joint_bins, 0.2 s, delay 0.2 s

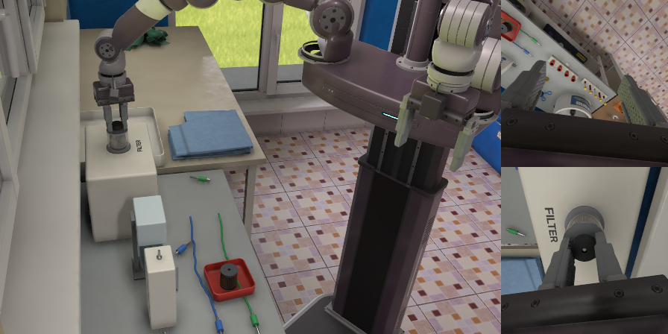R joints 45 64 20 47 -1 48 67, 432 -568 288, -1 -1 -100, 93 -38 0, 29. L joints 10 -6 20 117 0 49 -10, 340 235 546, 0 0 -100, 0 100 0, 94. Torso joints 937. Base. Camera 1147 528 1019, -63 -54 -55, -68 73 6

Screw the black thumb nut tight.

129 127 129 129 129 126 216 66 128 128 128 128 128 128 128 255 128 128 128 128
